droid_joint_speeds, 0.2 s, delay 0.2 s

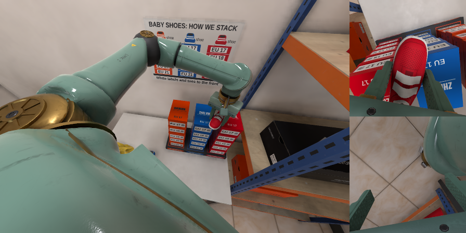R joints -10 19 -46 34 22 -15 35, 26 -310 561, 0 0 -100, 1 100 0, 110. L joints 95 29 -103 96 120 -94 98, 454 116 1096, -1 0 -100, -4 100 0, 47. Torso joints 475. Base. Head 41 50. Camera 86 50 1507, 48 42 -77, 65 -76 0

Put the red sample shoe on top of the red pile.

[-0.01, 0.00, 0.02, 0.01, -0.03, -0.01, 0.01, 0.00, -0.16, -0.64, 0.00, -1.35, 0.16, -0.03, 0.16, 0.66, 0.000, 0.000, 0.000, 0.00, 0.00, 0.00]
